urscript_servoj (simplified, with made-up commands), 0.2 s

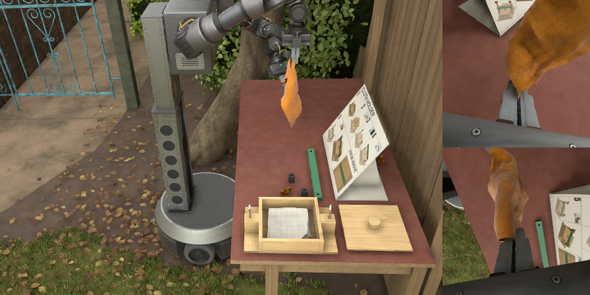R joints 125 17 -113 111 -66 27 -88, 473 -125 1165, 0 0 -100, 100 2 0, 2. L joints 48 30 -66 121 -55 -39 83, 453 13 961, 34 -63 -69, -88 -47 -1, 2. Torso joints 825. Base. Camera 359 -1811 1968, -10 80 -59, 99 9 -5
right: servoj([2.1826, 0.2959, -1.9799, 1.9436, -1.1565, 0.4664, -1.5396])
right: rq_move(251)
left: servoj([0.8307, 0.5231, -1.1463, 2.1183, -0.9529, -0.6864, 1.4536])
left: rq_move(251)
set_torso([0.825])
set_base([0.000, 0.000, 0.0000])

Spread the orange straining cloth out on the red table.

right: servoj([2.1791, 0.3177, -1.9838, 1.9705, -1.1554, 0.4522, -1.5379])
right: rq_move(254)
left: servoj([0.9619, 0.5347, -1.1575, 2.1182, -1.1125, -0.5296, 1.5295])
left: rq_move(255)
